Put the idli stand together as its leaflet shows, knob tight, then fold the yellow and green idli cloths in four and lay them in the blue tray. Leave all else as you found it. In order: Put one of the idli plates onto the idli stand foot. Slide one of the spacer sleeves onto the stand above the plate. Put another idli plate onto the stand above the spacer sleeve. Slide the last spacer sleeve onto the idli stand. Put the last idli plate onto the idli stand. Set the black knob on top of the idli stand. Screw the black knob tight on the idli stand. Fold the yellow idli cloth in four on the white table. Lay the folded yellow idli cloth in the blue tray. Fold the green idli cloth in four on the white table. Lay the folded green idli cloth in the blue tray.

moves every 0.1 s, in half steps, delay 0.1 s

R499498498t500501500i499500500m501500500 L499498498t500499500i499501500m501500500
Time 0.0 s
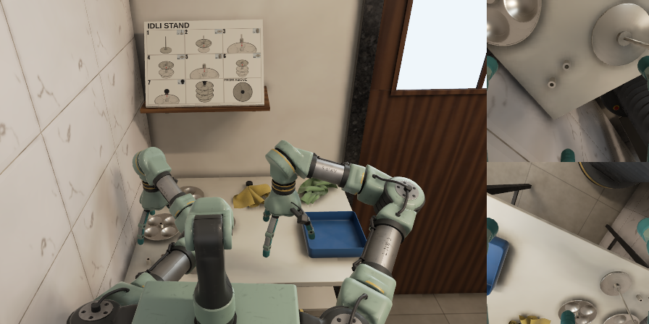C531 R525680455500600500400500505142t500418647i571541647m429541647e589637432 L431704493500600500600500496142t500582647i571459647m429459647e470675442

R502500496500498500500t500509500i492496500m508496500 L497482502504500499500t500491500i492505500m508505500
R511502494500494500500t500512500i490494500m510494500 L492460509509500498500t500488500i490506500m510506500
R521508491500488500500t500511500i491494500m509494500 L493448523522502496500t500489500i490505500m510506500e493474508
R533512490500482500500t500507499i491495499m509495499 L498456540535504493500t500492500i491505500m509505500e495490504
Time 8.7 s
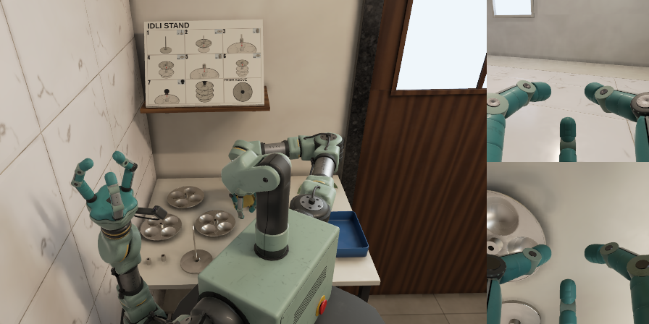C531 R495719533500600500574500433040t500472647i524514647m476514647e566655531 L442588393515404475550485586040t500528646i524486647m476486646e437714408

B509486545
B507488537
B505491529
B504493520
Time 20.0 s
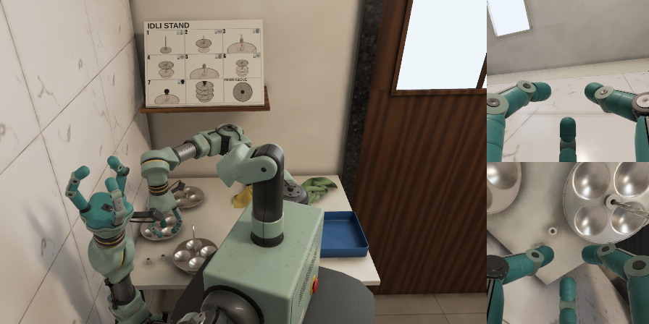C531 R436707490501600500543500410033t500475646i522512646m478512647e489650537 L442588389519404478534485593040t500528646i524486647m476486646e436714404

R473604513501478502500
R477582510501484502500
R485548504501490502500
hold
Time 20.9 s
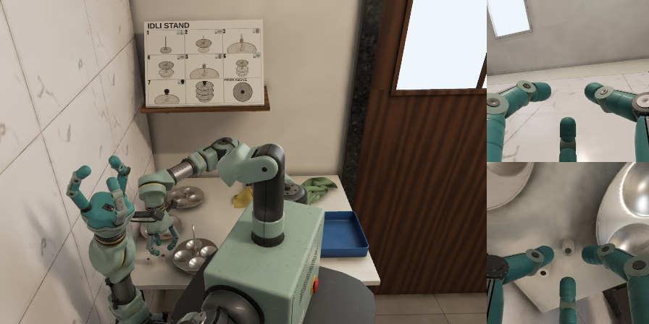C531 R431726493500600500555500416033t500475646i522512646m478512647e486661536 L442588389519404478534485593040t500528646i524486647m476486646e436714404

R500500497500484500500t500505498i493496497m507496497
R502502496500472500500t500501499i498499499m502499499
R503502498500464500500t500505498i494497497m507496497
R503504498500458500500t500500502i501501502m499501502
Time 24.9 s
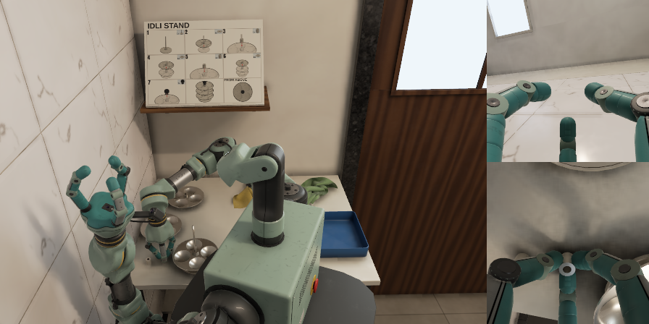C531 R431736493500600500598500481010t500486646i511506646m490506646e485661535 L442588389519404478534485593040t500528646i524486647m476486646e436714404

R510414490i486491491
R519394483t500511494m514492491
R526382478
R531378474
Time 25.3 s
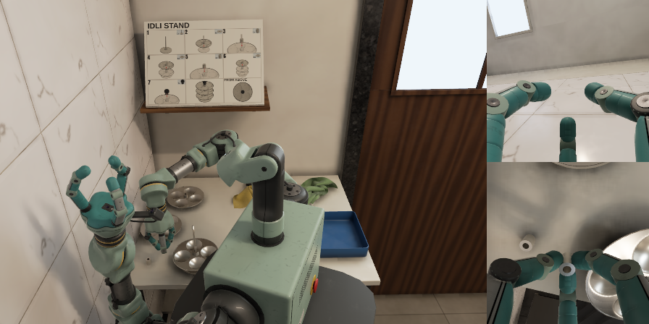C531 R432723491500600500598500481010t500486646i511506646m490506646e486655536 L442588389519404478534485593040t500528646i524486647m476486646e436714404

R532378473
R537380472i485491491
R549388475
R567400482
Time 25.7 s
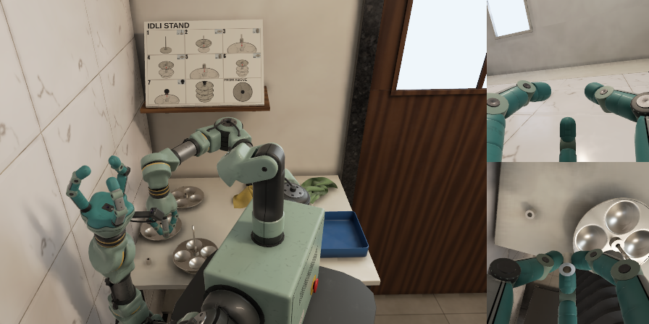C531 R438703487500600500598500481010t500486646i511506646m490505646e488644536 L442588389519404478534485593040t500528646i524486647m476486646e436714404

R590426492
R602452502
R594476508
R576486510
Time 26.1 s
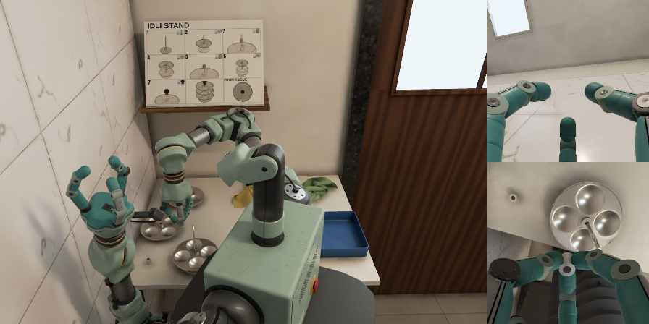C531 R454691487499600500598501481010t500486646i511506646m490505646e500637539 L442588389519404478534485593040t500528646i524486647m476486646e436714404

R545492506
R521496501
hold
hold
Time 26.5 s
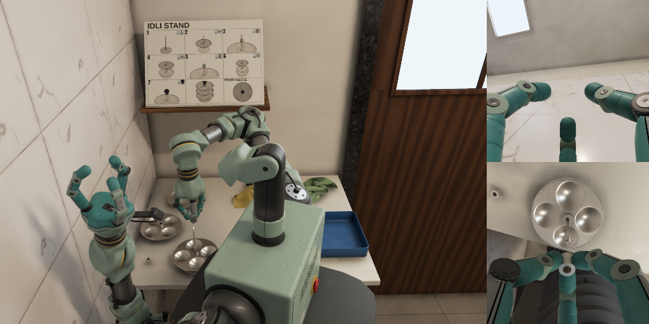C531 R460691488500600500598500481010t500486646i511506646m490505646e505637541 L442588389519404478534485593040t500528646i524486647m476486646e436714404

hold
hold
R500516507
R497532512
R497542512
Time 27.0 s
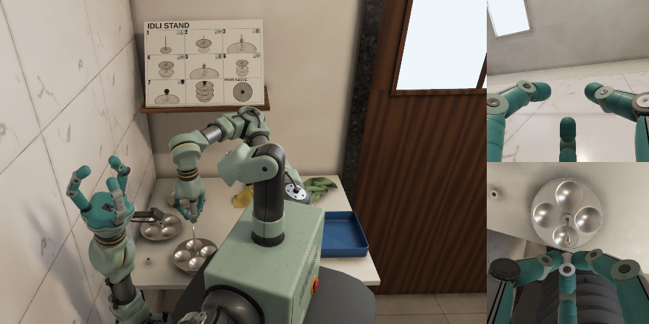C531 R459691488500600500598500481010t500486646i511506646m490505646e505637541 L442588389519404478534485593040t500528646i524486647m476486646e436714404

R498538507
R500532500
R503526498
R503518498
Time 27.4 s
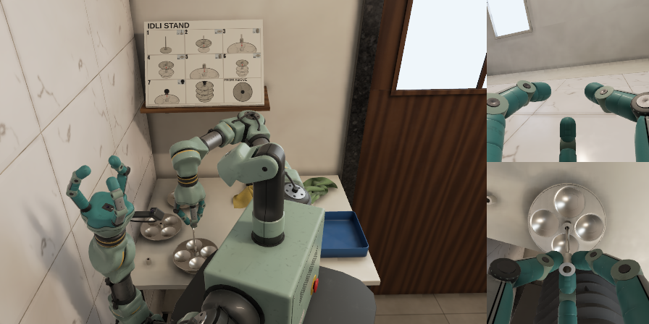C531 R459698490500600500598500481010t500486646i511506646m490505646e505641542 L442588389519404478534485593040t500528646i524486647m476486646e436714404

hold
hold
hold
Ri486490491m514493492
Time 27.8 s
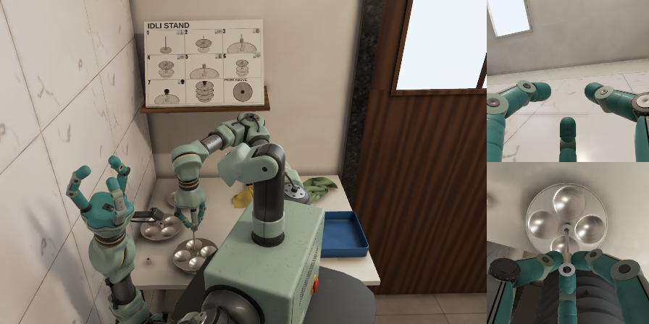C531 R459701490500600500598500481010t500486646i511506646m490505646e506643542 L442588389519404478534485593040t500528646i524486647m476486646e436714404

hold
R500508497
R500528497
R500550497
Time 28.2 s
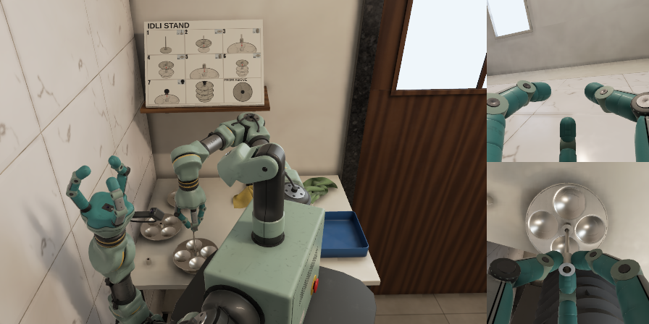C531 R459701490500600500598500481010t500486646i511506646m490506646e506643542 L442588389519404478534485593040t500528646i524486647m476486646e436714404

R500562497
R500568497
R500570497
R500568497
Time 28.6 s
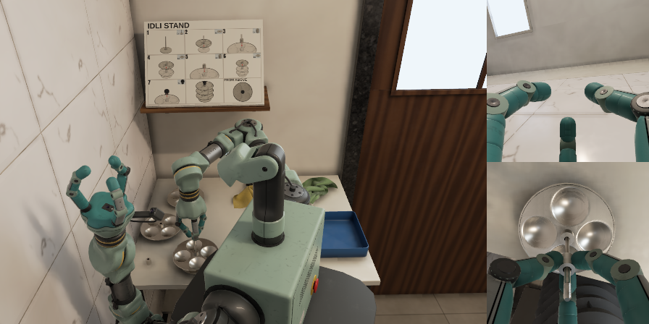C531 R459713490500600500598500480010t500486646i511506646m490506646e504650543 L442588389519404478534485593040t500528646i524486647m476486646e436714404

R500562497
R502546499t500506498i492495496m507496497
R502526499t500501500i499500500m500500501
Rt500499500i501501500m499501500
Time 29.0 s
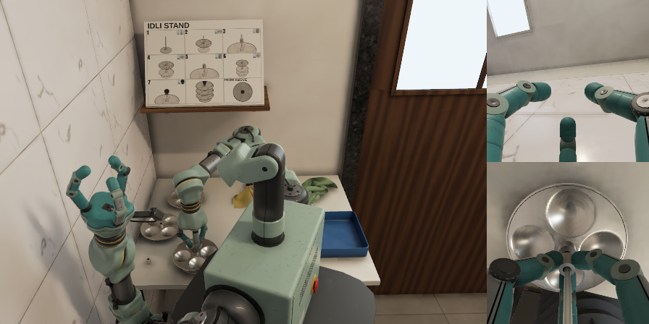C531 R459722490500600500598500481011t500485646i511506646m489506646e504655543 L442588389519404478534485593040t500528646i524486647m476486646e436714404

R500500497t500498499i502501499m498501499
Rt500496499i503501499m498502499
Rt500494500i506503500m494504500
Rt500496501
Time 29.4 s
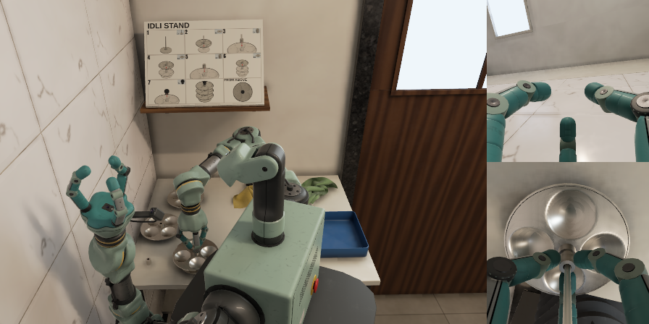C531 R459723490500600500598500481017t500482646i514508645m486508646e504656543 L442588389519404478534485593040t500528646i524486647m476486646e436714404

Ri504502501
hold
Rt500499500
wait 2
R502472499
R502444499e506464501
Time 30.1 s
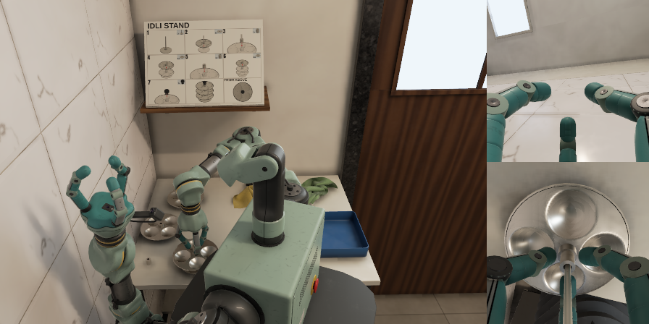C531 R459723490500600500598500481027t500478646i518510646m482511646e504655543 L442588389519404478534485593040t500528646i524486647m476486646e436714404

R500408497
R502386496
R500372497
R497372502500502500500t500496500i504503500m496502500
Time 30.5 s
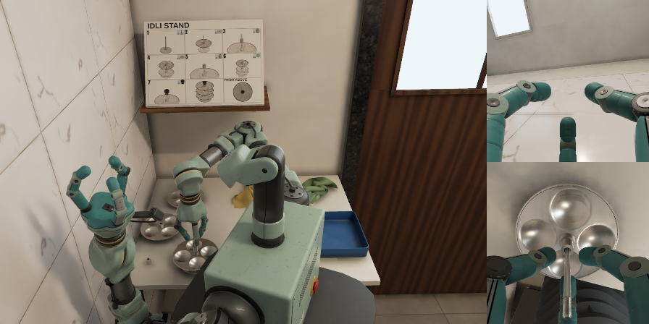C531 R459711490500600500598500481027t500478646i519510646m482511646e505648543 L442588389519404478534485593040t500528646i524486647m476486646e435714404

R475400527500510500500t500494500i506504500m494503500
R450436553500520500500i505503500
R426472577499528498500
R413494587500532500500
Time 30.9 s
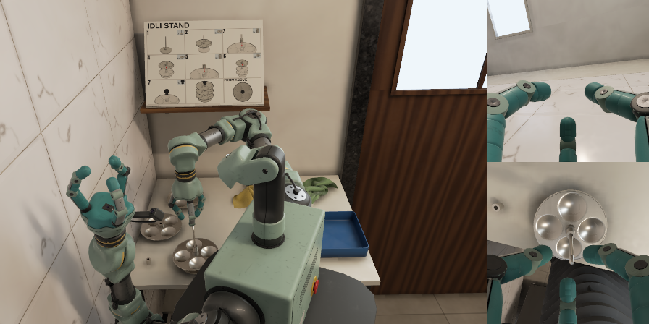C531 R456694494499600500597501476038t500473646i523513646m477513646e507639542 L442588389519404478534485593040t500528646i524486647m476486646e435714404

R408510588502532499500
R411524588503534500500
R419542582503534500500
R428562580501536502500
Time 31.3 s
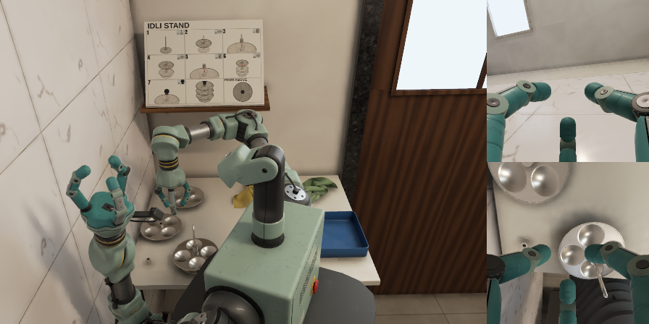C531 R441694509501600499591499459040t500472646i524514646m476514647e503640541 L442588389519404478534485593040t500528646i524486647m476486646e435714404

R439580572501536502500
R448594567501534502500
R455600562501534502500
R459600559501532502500
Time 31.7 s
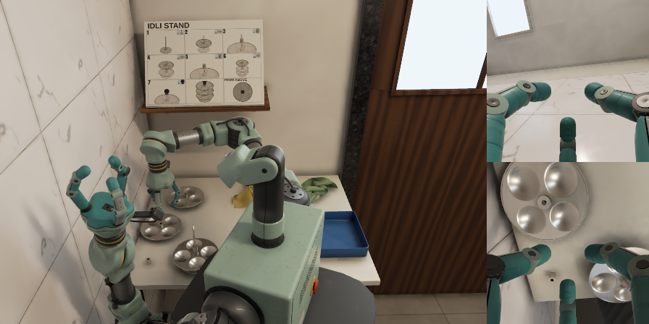C531 R429706521501600499581499441040t500472646i524514646m476514647e497646540 L442588389519404478534485593040t500528646i524486647m476486646e435714404

R466584548501528502500
R474564535503520500500
R485536519503512500500
hold
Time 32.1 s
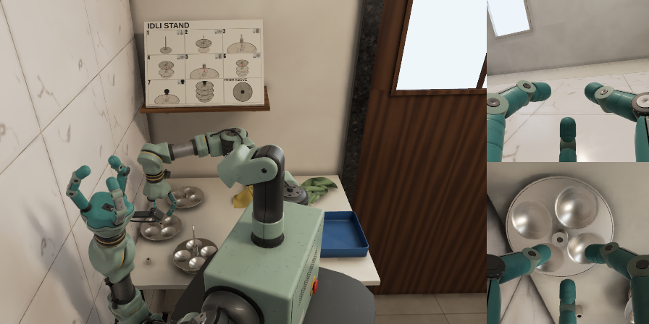C531 R423722531501600499570499429040t500472646i524514646m476514647e493655539 L442588389519404478534485593040t500528646i524486647m476486646e435714404

R498502501501502502500
hold
hold
hold
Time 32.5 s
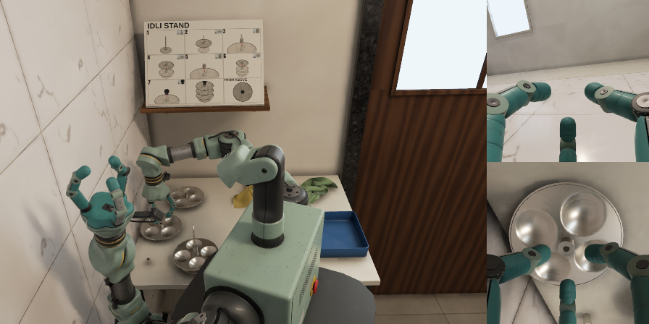C531 R422724532500600500568500427040t500472646i524514646m476514647e492656538 L442588389519404478534485593040t500528646i524486647m476486646e435714404

R502516499t500501500i498499500m502499500
R500534500t500507498i491495497m509495497
R501548502t500502499i498499499m502499499
R498546501t500507498i491495497m509495497
